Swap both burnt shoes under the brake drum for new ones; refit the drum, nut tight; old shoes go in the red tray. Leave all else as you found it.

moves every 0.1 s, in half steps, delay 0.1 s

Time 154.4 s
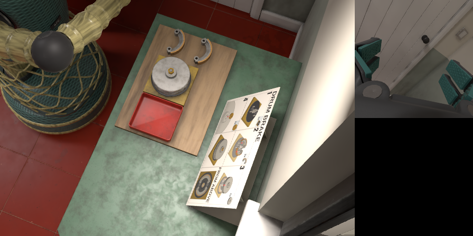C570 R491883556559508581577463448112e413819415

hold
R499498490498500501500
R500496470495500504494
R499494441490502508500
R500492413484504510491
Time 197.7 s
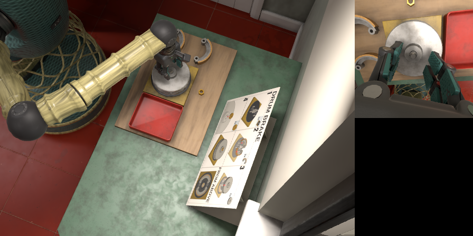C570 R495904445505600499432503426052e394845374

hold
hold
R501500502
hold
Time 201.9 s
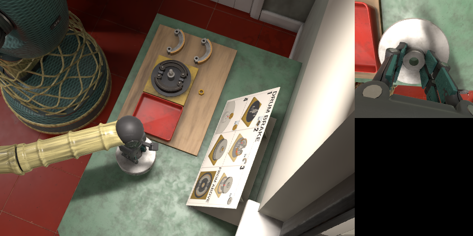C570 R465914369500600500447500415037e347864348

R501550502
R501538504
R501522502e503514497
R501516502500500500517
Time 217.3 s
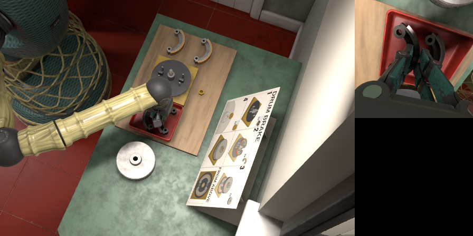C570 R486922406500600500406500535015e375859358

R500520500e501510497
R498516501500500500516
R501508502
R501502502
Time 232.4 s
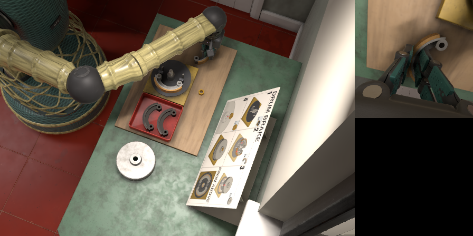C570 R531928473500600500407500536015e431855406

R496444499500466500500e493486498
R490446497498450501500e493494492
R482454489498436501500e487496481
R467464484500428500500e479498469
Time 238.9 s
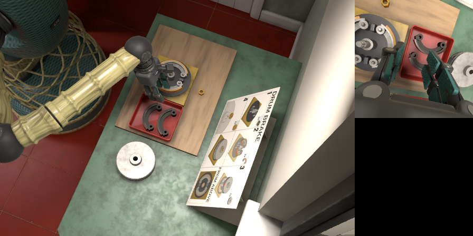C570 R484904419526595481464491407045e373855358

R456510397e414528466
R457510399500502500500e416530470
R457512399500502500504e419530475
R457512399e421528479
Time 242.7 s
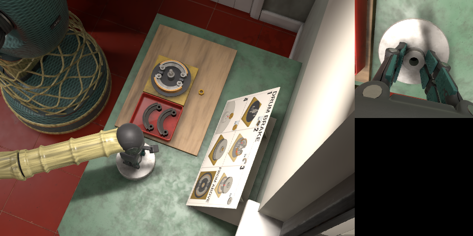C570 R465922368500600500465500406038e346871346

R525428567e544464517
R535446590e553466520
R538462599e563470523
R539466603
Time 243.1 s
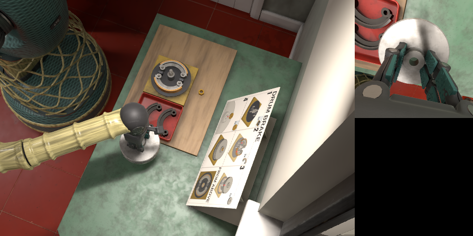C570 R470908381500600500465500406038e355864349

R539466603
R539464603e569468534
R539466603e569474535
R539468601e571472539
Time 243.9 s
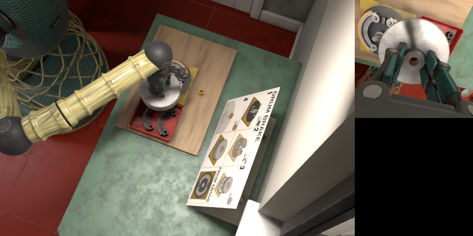C570 R488894426500600500465500406038e384850365

R531498584e557486542
R524522564e544502529
R514540533e525514511
R503544509e509520497
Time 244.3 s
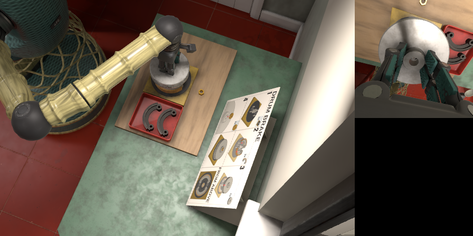C570 R494893443500600499465499406038e397847374

R497534499
R497522499
hold
hold
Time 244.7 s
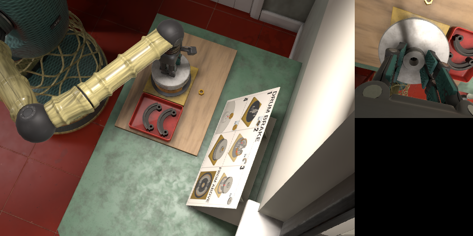C570 R495903445500600500465500406038e398851373

R500496500
hold
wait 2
R498498501
hold
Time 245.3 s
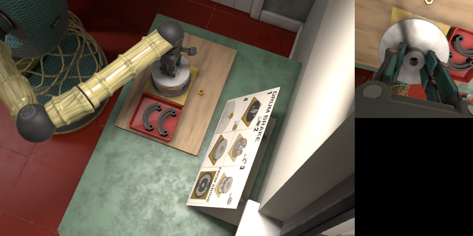C570 R495903445500600500465500406038e398851373

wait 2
R500498500
R499500498
R499502498
R500504500
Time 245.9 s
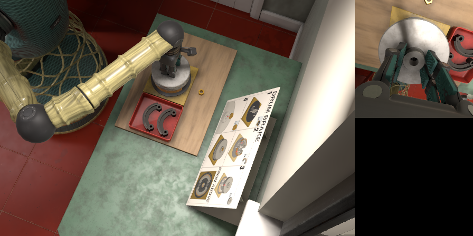C570 R495904445500600500465500406038e398851373

R501506502
R499506503
R498506501
R500506500
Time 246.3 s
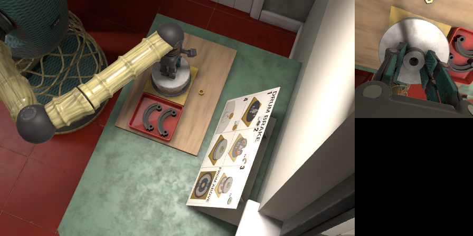C570 R495906445500600500465500406038e398852373

R500508500
R498508501
R498506501
R500506500
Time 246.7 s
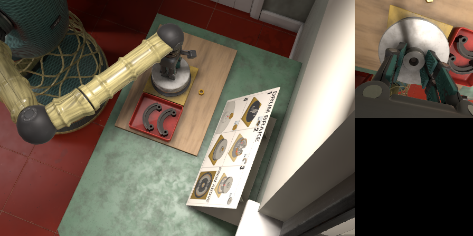C570 R495908445500600500465500406038e398852373

R500508500
R500508500e504510499
R498506501
R498508501
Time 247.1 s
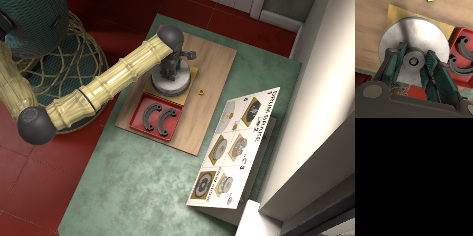C570 R495910445500600500465500406038e398854372

R498508501
R500508500
R500506500
R500506500
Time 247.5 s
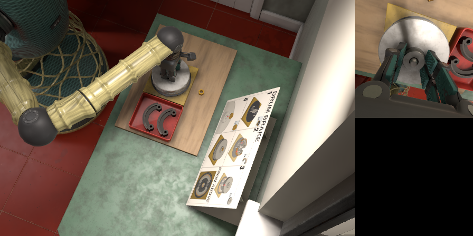C570 R495912445500600500465500406038e398855372

R498506501
hold
R500498500
hold
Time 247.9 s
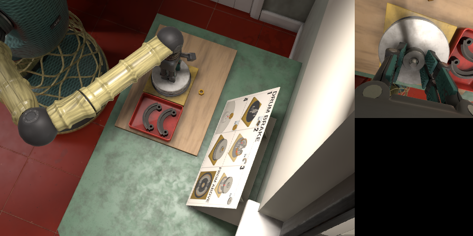C570 R495913445501600500465500406038e398855372

hold
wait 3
R498500501500500500516
hold
hold
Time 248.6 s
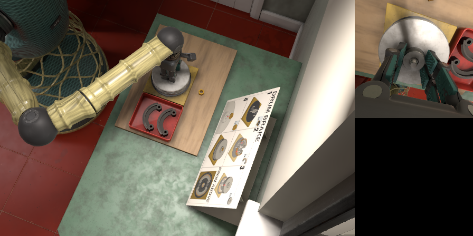C570 R495913445500600500465500406038e398855372

hold
hold
hold
R501482502
R503462501500502500500
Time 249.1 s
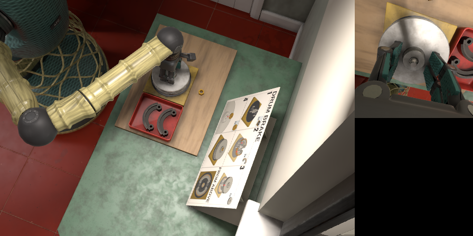C570 R495913445500600500465500406054e398855372

R515450495500510500500
R535452486500518500496e515482520
R567468475501526502500e533492529
R590488467500532500493e546500537
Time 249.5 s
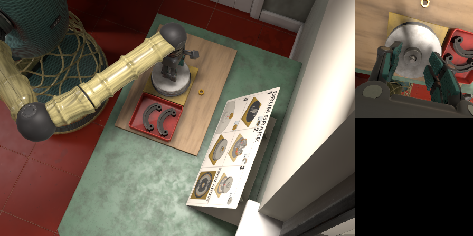C570 R499903443500600500458500409052e399850375

R596514465498544501500e551510538
R586540466497556499500
R561566475499552498500
R535580486499540498497e523532505
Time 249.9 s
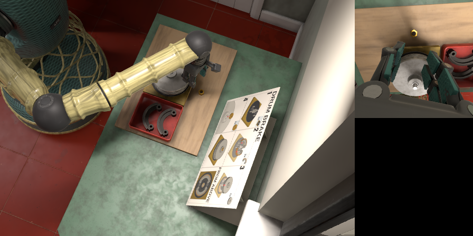C570 R516904437499600500436500424045e410852383

R517574494499526498500e514532497
R508560497499514498500e507524496
R502540499499508498500e502516495
R500526500e501512496
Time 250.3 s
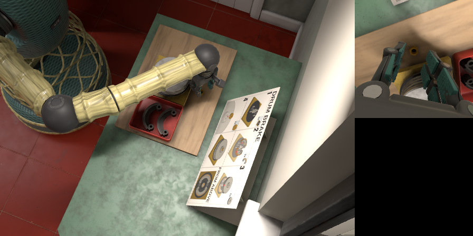C570 R523921434499600500417500444042e414858383

R500512500
hold
hold
R499514503500498500491
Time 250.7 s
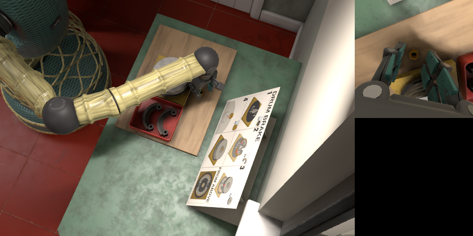C570 R523924434500600500416500445042e414859383

R499530503
R498534501
R500524500
R500512500
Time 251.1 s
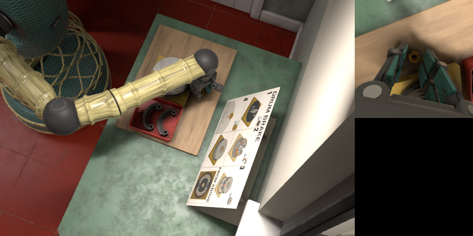C570 R523929434500600500417500444033e414861382

hold
hold
R500500500500498500467
hold
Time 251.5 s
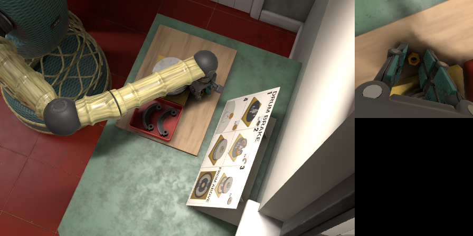C570 R523931434500600500417500444033e414862382

hold
hold
hold
hold
R500482500500498500500e500498500
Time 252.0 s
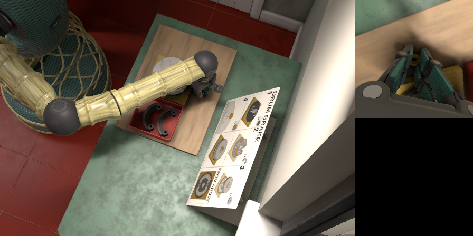C570 R523931434500600500417500444015e414862382

R500462500500492500500e496490501
R498436501500476500500e495478504
R499420503498462501500e494474506
R497414503498448501500e494472508
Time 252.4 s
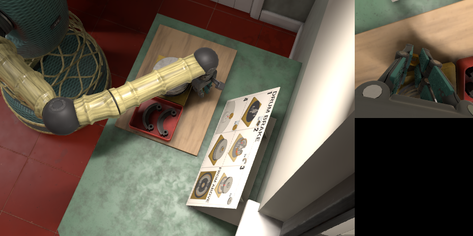C570 R523923434500600500423500437015e414860382

R493422504500440500500e496478506
R487434506500436500500e491484499
R477446508500434500500e487488494
R465460514500432500500e480492486
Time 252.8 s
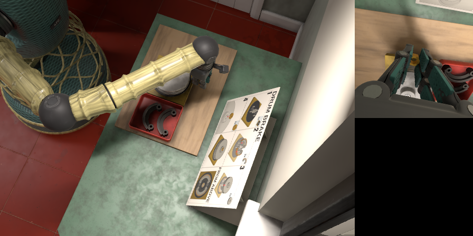C570 R521906434500600500456500410015e412855383

R456472519500434500500e476496481
R442484522500438500500e473500476
R431494528501442502500e469506471
R428500529501450502500e469506471
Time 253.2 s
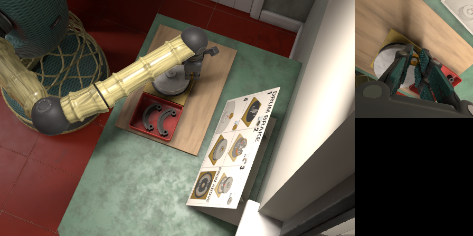C570 R512900438501600500504500400015e407853379

R431504528501456502500e469506472
R444512521501460502500e478512478
R461518516501464502500e486516484
R482520508501478502500e495514491
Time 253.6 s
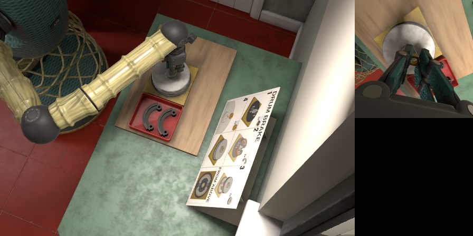C570 R497901444501600500539499408015e400855373

R495518504e501510496
hold
R500504500500500500500
hold
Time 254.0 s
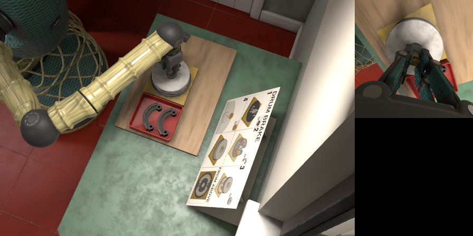C570 R495904445500600500548500412015e399857372

hold
hold
R500502500
R500504500
R501508502
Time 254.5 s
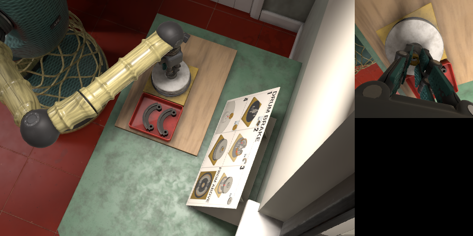C570 R495905445500600500548500412015e399857372

R501510502
R500510500
R500510500
R500510500
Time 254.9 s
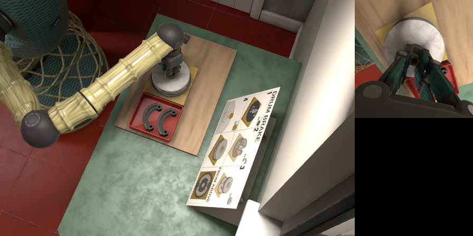C570 R495907445500600500548500412015e400858371

R501510502
R500500500
hold
hold
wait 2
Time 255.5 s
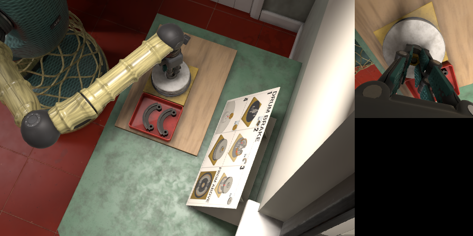C570 R495908445500600500548500412015e400858371

hold
R500500500500542500500
R498500501500586500500e494476506
R498500501500604500500
R500500500501604502500e494472508
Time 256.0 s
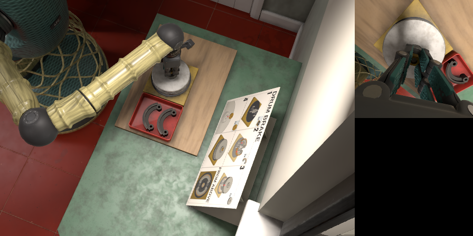C570 R495908445500600500509500400015e399855372

R500500500501604502500
R500500500500604500500e492470509
R498500501500604500500
R498500501500604500500e494468513
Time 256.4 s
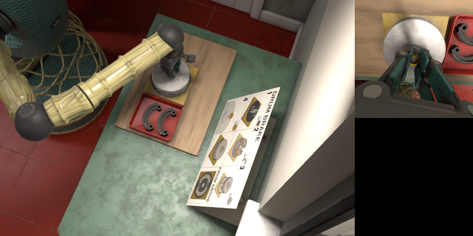C570 R495908445500600500436500423015e397849374

R498502501500604500500
R500502500501604502500e493464515
R500502500501604502500e495466516
R498502501501608502500
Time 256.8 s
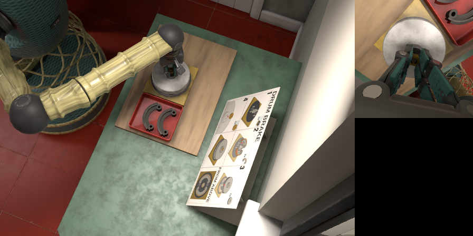C570 R495908445500600500402500481015e396841377

R498502501500610500500e493460522
R499502503498608501500
R498502501501608502500e495458527
R499502503501608502500e493458528
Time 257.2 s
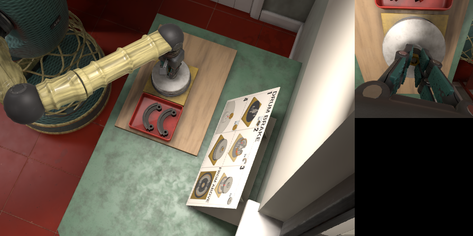C570 R495908445501600500425500567015e394832381

R498502501501608502500e494458532
R498502501501608502500
R499502503501610502500e494454538
R499502503501610502500
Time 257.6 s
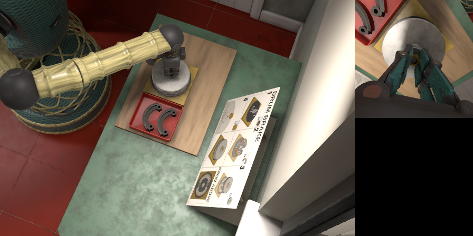C570 R495908445500600500497500600015e392823388

R499504503501608502500e496452544
R499504503501608502500e497454547
R499504503501610502500e497452554
R499504503501608502500
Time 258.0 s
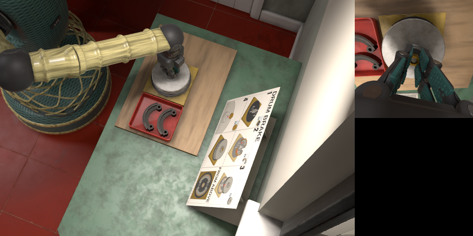C570 R495908445500600501572499570015e391812398

R499504503501608502500e499452564
R499504503499608503500e500456568
R499504503498584501500
R501504502498542501500
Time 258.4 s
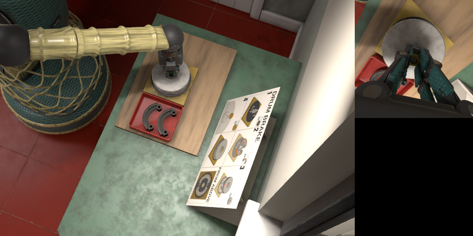C570 R495908445500600500600500497015e390802411

hold
hold
R500500500500500500500
hold
hold
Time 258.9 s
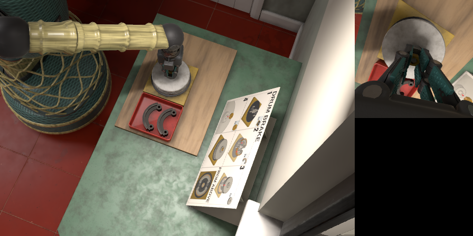C570 R495908445500600500599500486015e390799416

hold
R500500500500500500512
R500502500500498500500
hold
R499502503
R499500503500496500500
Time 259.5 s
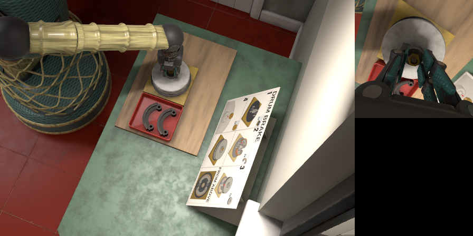C570 R495908445500600500599500487027e390799415

R501500502500464500500
R500500500500422500500e502536444
R499502498500398500500
R499502498500394500500e505550433
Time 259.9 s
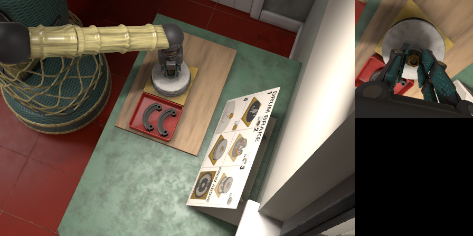C570 R495908445500600500599500516027e390803410

R501500502500394500500
R501500502500394500500e508552444
R500500500500392500500
R500500500500392500500e507552453
